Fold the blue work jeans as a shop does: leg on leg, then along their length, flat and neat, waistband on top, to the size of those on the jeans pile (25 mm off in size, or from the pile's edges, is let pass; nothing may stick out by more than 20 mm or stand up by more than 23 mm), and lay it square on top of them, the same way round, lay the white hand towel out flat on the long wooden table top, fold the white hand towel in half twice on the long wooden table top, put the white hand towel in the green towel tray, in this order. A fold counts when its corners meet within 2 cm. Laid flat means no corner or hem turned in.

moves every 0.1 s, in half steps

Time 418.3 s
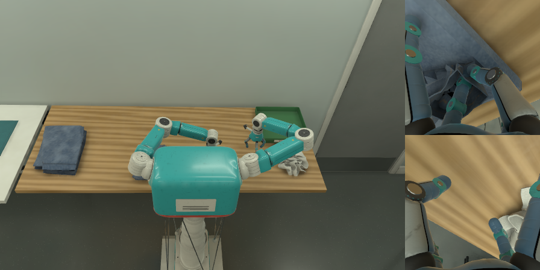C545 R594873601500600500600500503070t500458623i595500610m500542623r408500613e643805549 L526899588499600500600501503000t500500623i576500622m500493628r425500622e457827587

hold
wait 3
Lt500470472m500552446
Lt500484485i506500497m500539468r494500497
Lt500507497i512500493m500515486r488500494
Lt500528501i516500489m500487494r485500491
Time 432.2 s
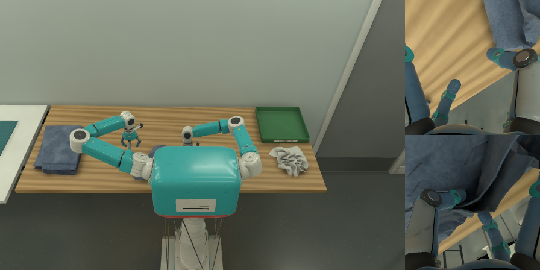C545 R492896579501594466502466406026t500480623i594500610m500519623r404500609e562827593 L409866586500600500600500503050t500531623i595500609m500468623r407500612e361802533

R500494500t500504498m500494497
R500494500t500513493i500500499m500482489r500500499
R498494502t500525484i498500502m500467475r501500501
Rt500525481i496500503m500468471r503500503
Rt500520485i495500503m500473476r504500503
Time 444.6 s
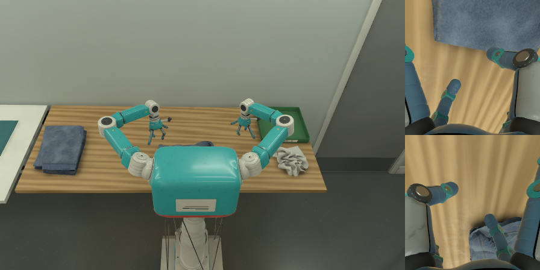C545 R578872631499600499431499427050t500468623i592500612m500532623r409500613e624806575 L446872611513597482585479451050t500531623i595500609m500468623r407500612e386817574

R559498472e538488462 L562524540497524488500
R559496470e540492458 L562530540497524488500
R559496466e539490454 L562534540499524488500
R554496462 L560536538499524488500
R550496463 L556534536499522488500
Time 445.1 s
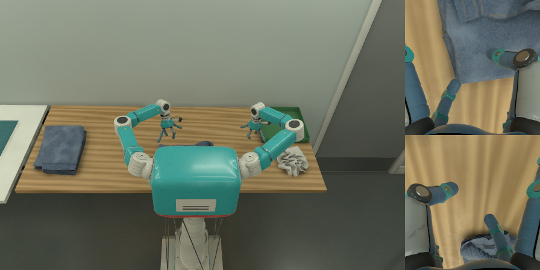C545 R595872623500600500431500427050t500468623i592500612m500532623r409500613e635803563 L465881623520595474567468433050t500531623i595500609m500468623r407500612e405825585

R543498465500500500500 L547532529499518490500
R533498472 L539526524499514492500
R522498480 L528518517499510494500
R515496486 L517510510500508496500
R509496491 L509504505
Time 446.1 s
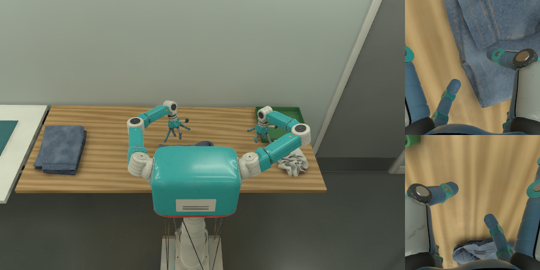C545 R604872616500600500431500427050t500468623i592500612m500532623r409500613e640802555 L475888629523593470555462425050t500531623i595500609m500468623r407500612e419830588

L506504497500504500500
L510508497500506500500
L512510495498508500500
L513514493498512498500
L517518492498514498500
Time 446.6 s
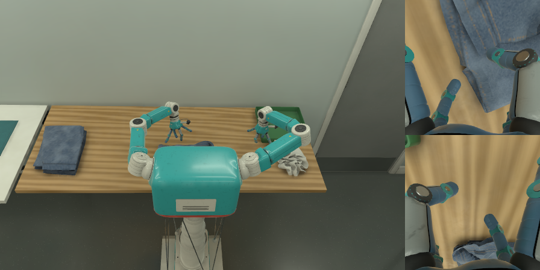C545 R604872616500600500431500427050t500468623i592500612m500532623r409500613e640802555 L477891629521592467550461422050t500531623i595500609m500468623r407500612e423832589

L517520490498514500500
L515518488498514500500
L515516488500514498500
L515516486500512498500
L512516485
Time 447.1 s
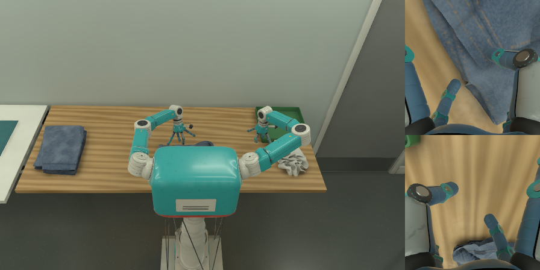C545 R604872616500600500431500427050t500468623i592500612m500532623r409500613e640802555 L481896626517591464539460417050t500531623i595500609m500468623r407500612e429835589

L512516485500502500500
L512514483
L510510481
L508504479
L508500477
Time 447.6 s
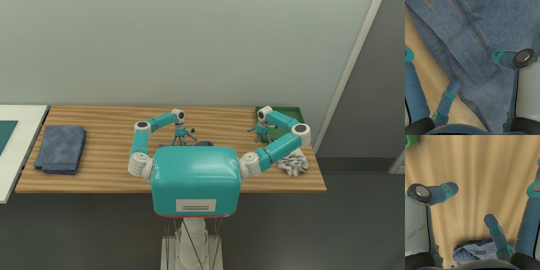C545 R604872616500600500431500427050t500468623i592500612m500532623r409500613e640802555 L484900621517591463538460417050t500531623i595500609m500468623r407500612e428837588

L507498475
L508496477
L506496479
L506496479
L506496481
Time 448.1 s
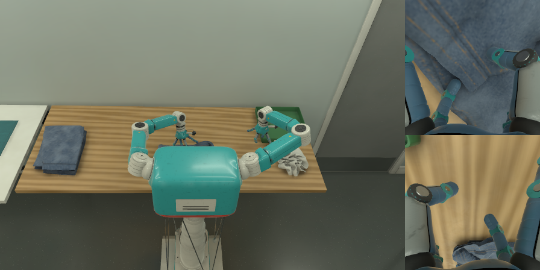C545 R604872616500600500431500427050t500468623i592500612m500532623r409500613e640802555 L486900616517591463538460417050t500531623i595500609m500468623r407500612e424838588

L505496485
L503498492
L501498494
hold
hold
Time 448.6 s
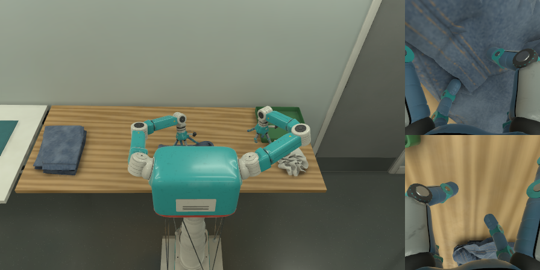C545 R604872616500600500431500427050t500468623i592500612m500532623r409500613e640802555 L487900614517591463538459417050t500531623i595500609m500468623r407500612e423838587

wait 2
L500500500
L500502502
L500504502
L500504500500502500500
L500504498
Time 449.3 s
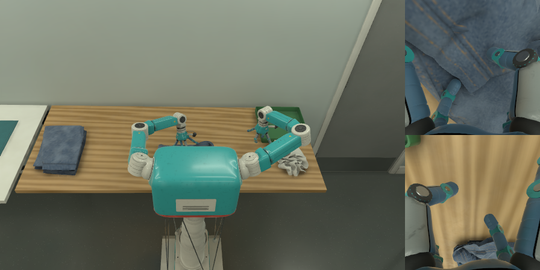C545 R604872616500600500431500427050t500468623i592500612m500532623r409500613e640802555 L487902614517591463537459417049t500531623i595500609m500468623r407500612e424838587

L500502496
L501500494
L503498490
L505496485
L505496485
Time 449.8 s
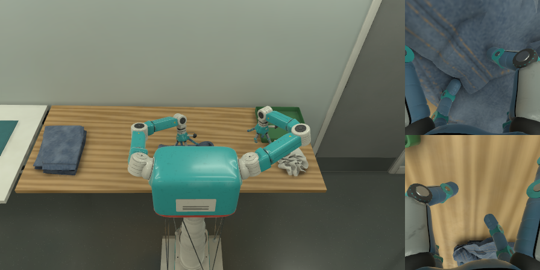C545 R604872616500600500431500427050t500468623i592500612m500532623r409500613e640802555 L487902612517591463537459417050t500531623i595500609m500468623r407500612e423839587

L505496485
L503498488
L503498490
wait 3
Lm500502500
hold
Lt500499500m500503500
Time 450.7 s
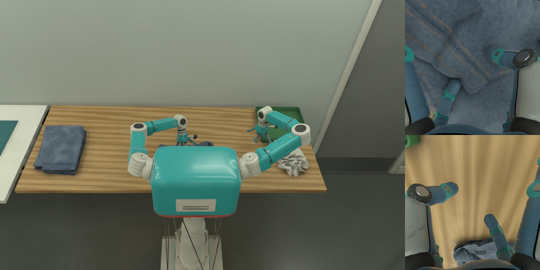C545 R604872616500600500431500427050t500468623i592500612m500532623r409500613e640802555 L488902610517591463537459417050t500531623i595500609m500468623r407500612e422839587

L500498498500500502500t500494499m500509498r497500497
L500498498502500502500t500485495i498500502m500522492r499500499
L500496498504500502500t500475488i496500503m500535481r501500501
Lt500472483i494500505m500538473r503500502
L500496498504500502500t500480489i494500504m500525483r504500503
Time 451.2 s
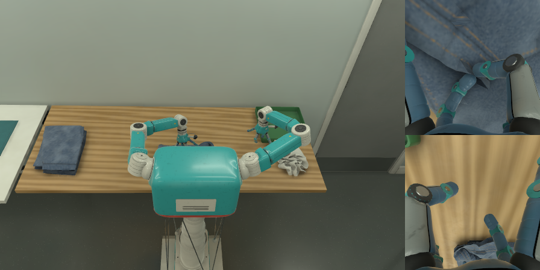C545 R604872616500600500431500427050t500468623i592500612m500532623r409500613e640802555 L488902610516592465538462416000t500510614i591500613m500496610r410500614e422839587

Lt500491498i495500504m500509498r505500503
L500496498504500502500t500492498i494500504m500508498r506500504
L500496498504498502500t500492497i494500504m500508498r506500504
L500496498504498502500t500491497m500508499r506500503
L498496498504500502500t500493498i496500503m500504501r504500502
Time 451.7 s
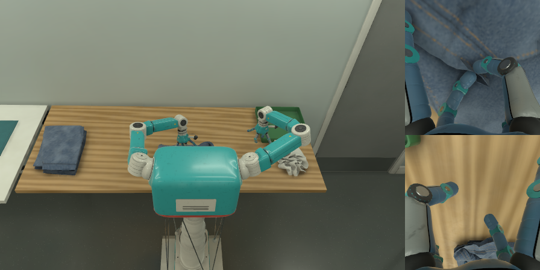C545 R604872616500600500431500427050t500468623i592500612m500532623r409500613e640802555 L488902610515594469539465415000t500510620i584500618m500497615r419500619e421838587

L498496498504500502500t500494499i499500500m500502502r501500500
L500498496504500504500t500497500i506500496m500497504r491500495
L500498496t500500501i509500493m500492506r489500493
L500496498502500502500t500502501i510500492m500491505r489500492
L500496498t500500502i510500492m500494504r492500493
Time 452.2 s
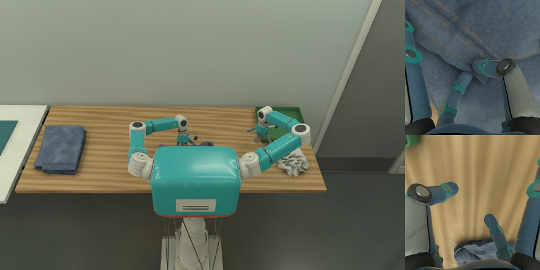C545 R604872616500600500431500427050t500468623i592500612m500532623r409500613e640802555 L487901610513595471540469414008t500511622i589500615m500489622r410500614e421837587

Lt500497501m500502502
Lt500496500
Lt500495500m500506500
Lt500495500m500507499
Lt500495500m500508501
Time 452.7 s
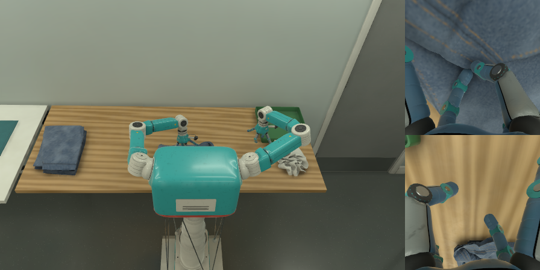C545 R604872616500600500431500427050t500468623i592500612m500532623r409500613e640802555 L488901610513595471540469414001t500506624i596500609m500491625r407500612e421837587

Lt500494499m500509500
Lt500493498m500513498
Lt500484489i499500501m500530482r498500498
Lt500475478i496500503m500545462r501500500
Lt500470471i494500505m500551446r503500502
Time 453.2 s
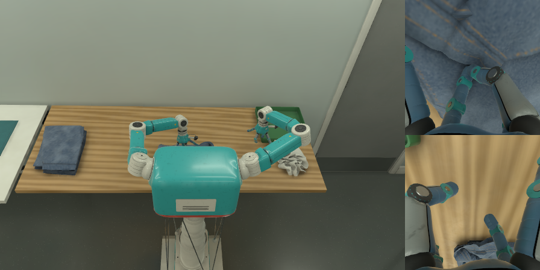C545 R604872616500600500431500427050t500468623i592500612m500532623r409500613e640802555 L488901610513595471540469414000t500500621i593500611m500495627r410500614e421837587

Lt500472473i495500504r504500503
Li495500504m500551446r503500502
Li495500504
Li494500504r501500500
Lr499500499
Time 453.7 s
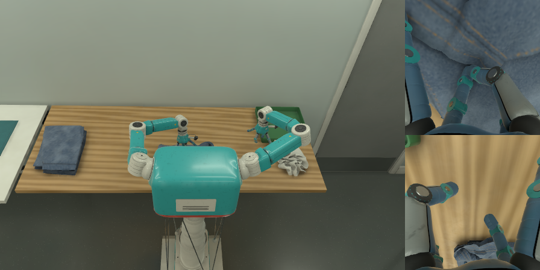C545 R604872616500600500431500427050t500468623i592500612m500532623r409500613e640802555 L488901610513595471540469414000t500500621i586500617m500495627r418500619e421837587

hold
Li496500502r497500498
Li496500502
Li496500502
Li496500502
Li496500502
Li496500502
hold
Li498500501
hold
hold
Li499500500
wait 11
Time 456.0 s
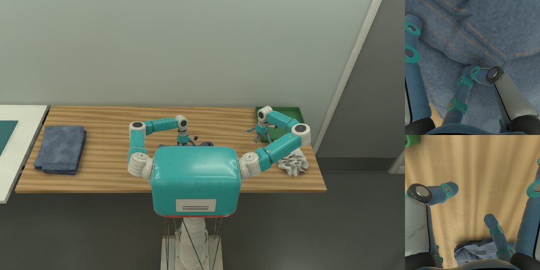C545 R604872616500600500431500427050t500468623i592500612m500532623r409500613e640802555 L488901610513595471540469414000t500500621i575500622m500495627r418500619e421837587

hold
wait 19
L498494500
L496490500502498500500
L494484501502494500500
L492478501500494500500t500473475m500549450r497500498
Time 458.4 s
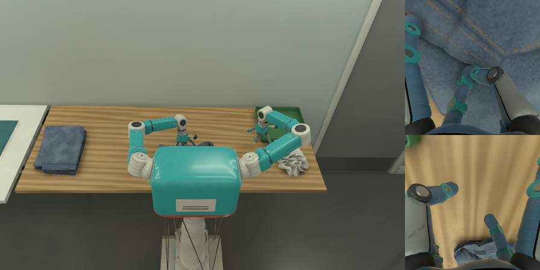C545 R604872616500600500431500427050t500468623i592500612m500532623r409500613e640802555 L487899610514595472542469415000t500500621i575500622m500495627r417500619e419836587

L490474503500492500500t500485485i505500498m500539466r496500497
L488472501502490500500t500508498i512500494m500517485r491500493
L488474499502490500500t500530502i516500491m500489495
L490478499500488500500t500525502m500471498r487500489
L491482495498482498500t500522503i508500493m500470501
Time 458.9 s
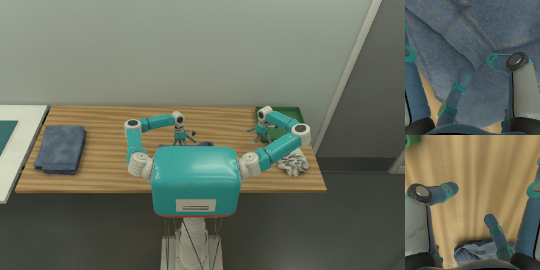C545 R604872616500600500431500427050t500468623i592500612m500532623r409500613e640802555 L484894611516595474549469418019t500523623i590500614m500490622r412500615e415833587

L491486489497476494500t500509500i506500495m500478501
L492488479497470494500i505500496
L493488473497468494500r497500497
L494490466497468492500r497500497
L494492462497468492500
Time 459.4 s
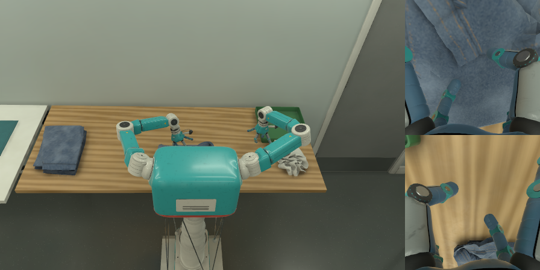C545 R604872616500600500431500427050t500468623i592500612m500532623r409500613e640802555 L482891605528593477567464435049t500532623i596500609m500469623r407500612e404833583

L494492460497468492500
L496492462497466492500
L497494468497466492500
L498496476497468492500e468498481
L498502484495472494500
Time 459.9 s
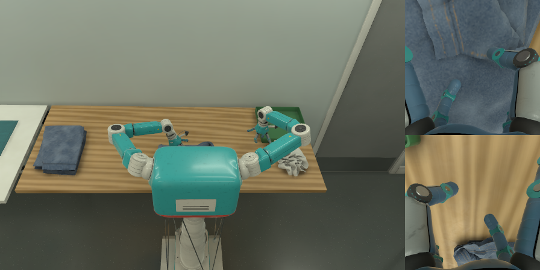C545 R604872616500600500431500427050t500468623i592500612m500532623r409500613e640802555 L481890596541590486582457461049t500532623i596500609m500469623r407500612e394834578

L501506490495474494500
L503516494495476494500
L508522495496476496500
L512526495496476496500
L514524495497478494500
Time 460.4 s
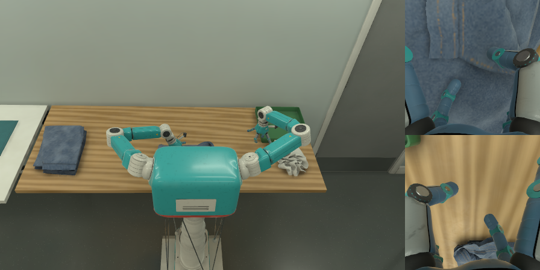C545 R604872616500600500431500427050t500468623i592500612m500532623r409500613e640802555 L484896595547588492586452483049t500532623i596500609m500469623r407500612e391838575

L514518497498480496500
L514512499498484496500
L520506498
L526502497500498500500
L530500499
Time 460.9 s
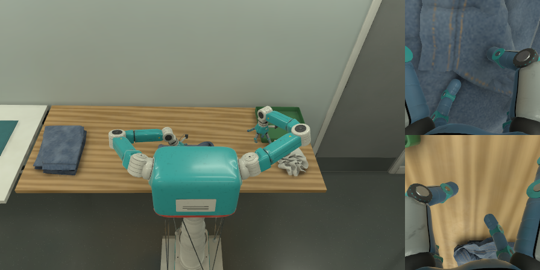C545 R604872616500600500431500427050t500468623i592500612m500532623r409500613e640802555 L489898595549587495586450491049t500532623i596500609m500468623r407500612e394842575

L530500499
L528498499
L526498501
L522496502
L518496500
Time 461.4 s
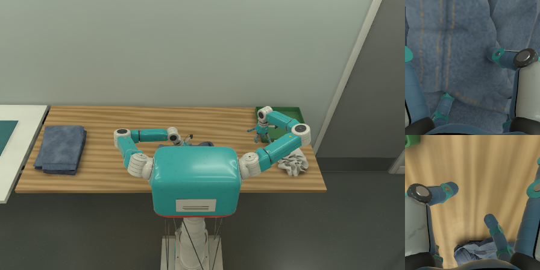C545 R604872616500600500431500427050t500468623i592500612m500532623r409500613e640802555 L495899595549587495587451491049t500532623i596500609m500468623r407500612e400843579

L512496501
L508498501
hold
hold
L500496498
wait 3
L498496500t500498500m500503500
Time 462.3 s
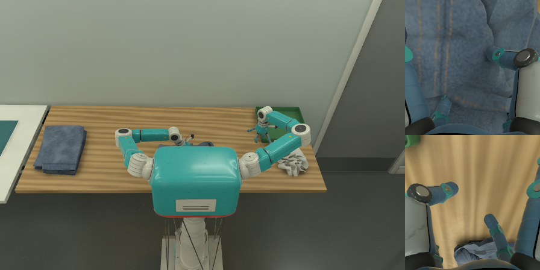C545 R604872616500600500431500427050t500468623i592500612m500532623r409500613e640802555 L497898596549587495586451491050t500532623i596500609m500468623r407500612e402843579

L494494501t500490497i498500502m500514496r498500498
L492494503t500496500i500500499m500505500r496500497
L492494503t500496500i500500499m500506499
L492494503t500488496i499500501m500518493r498500499
L492492501t500497501i502500498m500502501r497500497
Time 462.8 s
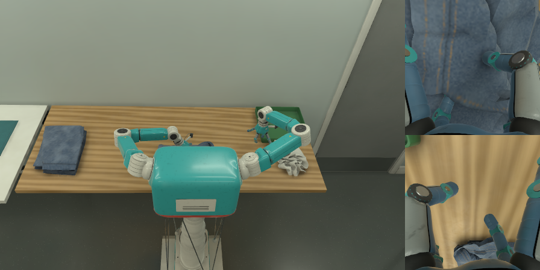C545 R604872616500600500431500427050t500468623i592500612m500532623r409500613e640802555 L495897597549587495586450491029t500522621i593500611m500480621r406500610e400842579

L492492501t500499502m500499503r498500498
L492494503t500497499i502500498m500505499r499500499
L492494503t500481490i499500500m500526484r504500503
L492494503500498498500t500471480i497500502m500538468r505500504
L494492501i496500503m500530473r505500504
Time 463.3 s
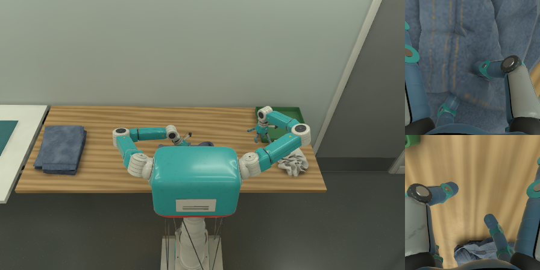C545 R604872616500600500431500427050t500468623i592500612m500532623r409500613e640802555 L494896597549587495586450491000t500510617i591500613m500496615r407500611e398841578

L494492501t500482487i497500503m500524480r505500504
L492492503i498500501r505500504
L492494503t500481487i499500501r506500504
Lt500479485i497500502m500525478r506500504
Lt500478485i496500502m500526478r506500504
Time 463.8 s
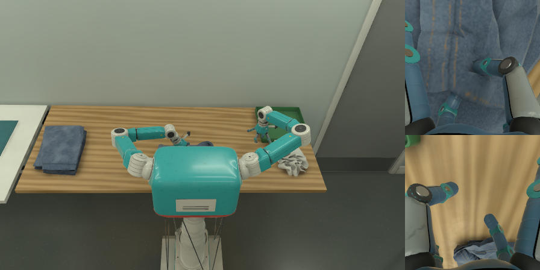C545 R604872616500600500431500427050t500468623i592500612m500532623r409500613e640802555 L492895598550586496586450492000t500509619i585500617m500497615r415500617e397841578

Lt500477484i498500501m500527477r506500503
Lt500475482i498500501m500529474
Lt500474480i497500502m500530472
Lt500474479m500531470r504500502
Lt500473478i498500501m500531469r504500502
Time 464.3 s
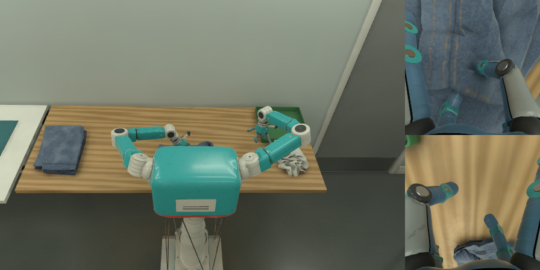C545 R604872616500600500431500427050t500468623i592500612m500532623r409500613e640802555 L492895598550586496586450492000t500509621i581500620m500497618r421500620e397841578

Lt500473477
Lm500532468
Li499500500
hold
L500496498i498500501
L502488498500504502500i497500501
L506480497501506506500
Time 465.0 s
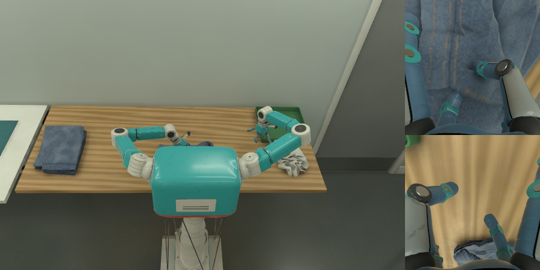C545 R604872616500600500431500427050t500468623i592500612m500532623r409500613e640802555 L492895598550587495586450491000t500508621i577500621m500496619r424500622e397840578

L514470497501510512500
L519464494502516516500
L527464491504520518500m500532467
L533468489504522522500
L541476486506524523500
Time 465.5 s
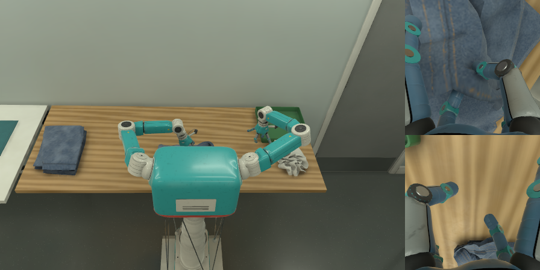C545 R604872616500600500431500427050t500468623i592500612m500532623r409500613e640802555 L497887597535593491590464477000t500508621i575500622m500496619r425500622e409832585

L545484485508524523500
L548490483508522523500
L548492481508522521500
L544500481508526519500
L541508484510528517500
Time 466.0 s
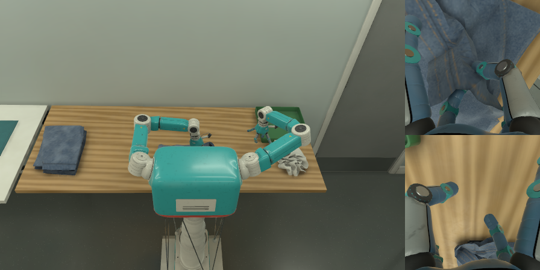C545 R604872616500600500431500427050t500468623i592500612m500532623r409500613e640802555 L509885592514599493588485454000t500508621i575500622m500496619r425500622e430826590

L539518484510526515500
L537526486509524513500
L533532487507520511500
L529532489505516508500
L521528492505512506500
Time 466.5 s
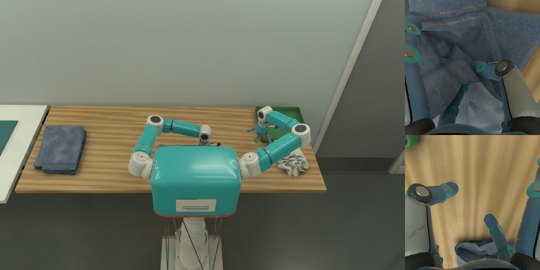C545 R604872616500600500431500427050t500468623i592500612m500532623r409500613e640802555 L517892589502600498578498438000t500508621i575500622m500496619r425500622e446827590

L514522495502508504500
hold
L502502498
hold
hold
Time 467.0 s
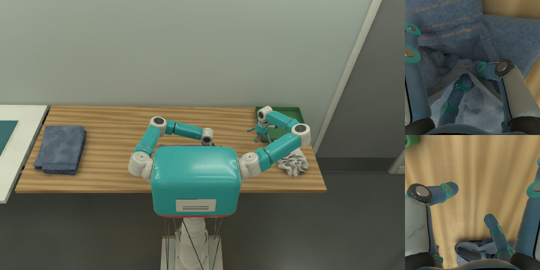C545 R604872616500600500431500427050t500468623i592500612m500532623r409500613e640802555 L520897589499600500575500434000t500508621i575500622m500496619r425500622e449828589

hold
hold
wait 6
L504498498500498498500
L506498497497496494500
L510500495495492492500
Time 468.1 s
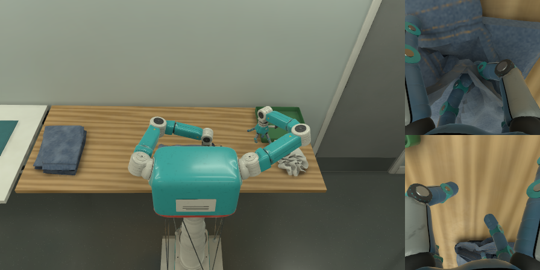C545 R604872616500600500431500427050t500468623i592500612m500532623r409500613e640802555 L520897588501600499576499435000t500508621i575500622m500496619r425500622e449829589

L511502493493488491500
L513502493493486489500
L509500493493488489500
L508500495495492492500
L506498497497494494500
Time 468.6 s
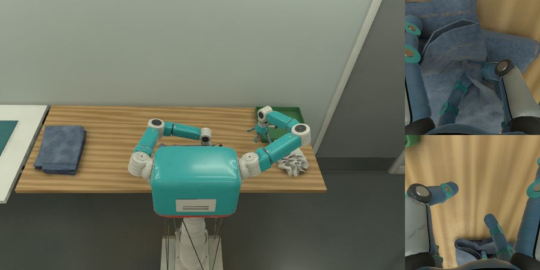C545 R604872616500600500431500427050t500468623i592500612m500532623r409500613e640802555 L523898587510599493582488443000t500508621i575500622m500496619r425500622e447832589

L504498498
hold
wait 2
Lt500479482i502500499m500527474r498500499
Lt500496495i510500495m500507493r489500494
Lt500517501i516500491m500481503r483500490
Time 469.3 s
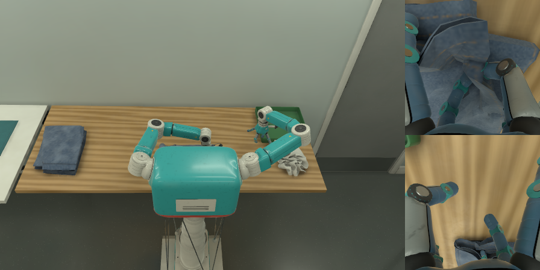C545 R604872616500600500431500427050t500468623i592500612m500532623r409500613e640802555 L523898587512599493582486445000t500509620i581500619m500496618r419500619e446833589

Lt500523503i515500491m500472505r485500490
Lt500525503i511500492m500468505r490500492
Lt500512501i506500495m500483502r493500494
Lt500503500i504500496m500494500
hold
Li502500498
